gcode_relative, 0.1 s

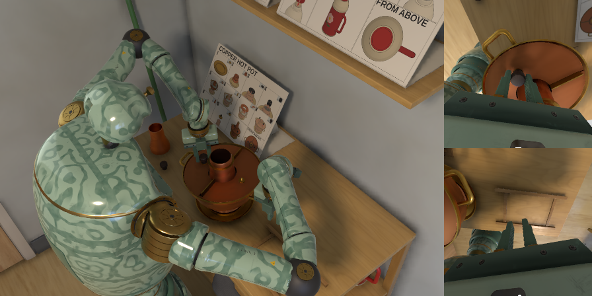R 403 -229 190, 1 0 -100, 34 -94 0, 19. L 379 112 181, 0 -1 -100, 88 -47 1, 28. Base. Camera -120 -834 1309, 36 60 -72, 81 -58 -7

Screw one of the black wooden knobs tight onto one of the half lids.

T2 G91 G1 X0.0 Y-0.5 Z0.0 A0.5 B-0.3 C-12.5 S22.5
